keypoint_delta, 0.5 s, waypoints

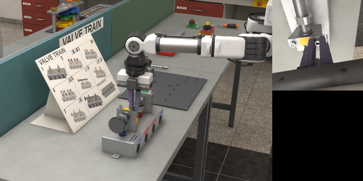R 14 653 1399, 0 100 1, 96 0 -27, 9. Base. Camera 1671, 1 39 92, 100 -3 0

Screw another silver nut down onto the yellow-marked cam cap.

R501501501512500504485500493
